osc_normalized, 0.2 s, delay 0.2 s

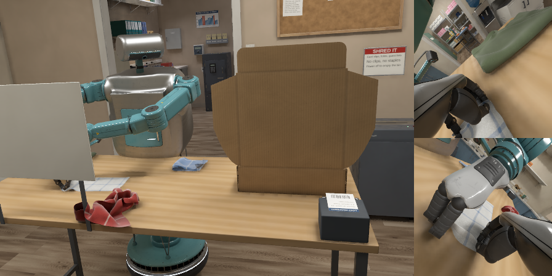R 539 -177 12, 0 7 -100, -3 100 7, 1, tips 17 43 120, 21 57 123, 4 61 123. L 446 -187 12, 0 3 -100, -10 99 3, 0, tips 16 -45 119, 21 -59 123, 4 -60 122. Base. Camera 1636 756 536, -93 -27 -27, -26 96 -7

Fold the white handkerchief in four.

[0.000, 0.000, 0.000, 0.000, 0.000, 0.000, 0.85, -0.003, -0.019, 0.008, 0.000, 0.008, 0.002, 0.000, 0.000, 0.000, 0.000, 0.000, 0.000, 0.000, 0.000, 0.000, 0.94, -0.004, 0.033, 0.013, 0.000, -0.021, 0.009, 0.000, -0.006, 0.002, 0.000, 0.000, 0.000]
